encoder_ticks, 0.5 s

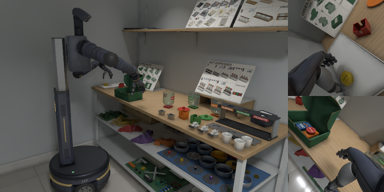R joints 65 75 -92 117 70 -33 15, 447 -252 908, -8 11 -99, 83 56 0, 96, tips 15 -12 123, 21 106 124, 4 106 126, -12 107 122, -28 103 103. L joints -5 30 38 99 31 -74 -30, 410 596 880, -5 27 -96, -100 -7 3, 71, tips 15 -4 124, 21 -90 125, 4 -90 125, -12 -91 122, -27 -89 109. Torso joints 756. Base. Camera -178 -1884 1354, 38 89 -26, 92 -39 2
2789,2897,1003,3376,2846,1678,2222,96,15,-12,123,21,106,124,4,106,126,-12,107,122,-28,103,103,1994,2388,2482,3175,2405,1206,1703,71,15,-4,124,21,-90,125,4,-90,125,-12,-91,122,-27,-89,109,756,0,0,2048

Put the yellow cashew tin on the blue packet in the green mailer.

2789,2897,1003,3376,2846,1678,2222,96,15,-12,123,21,105,124,4,106,126,-12,107,122,-28,105,103,1994,2388,2526,3145,2426,1220,1672,71,15,-3,124,21,-90,125,4,-90,125,-12,-91,122,-27,-92,108,756,0,0,2048
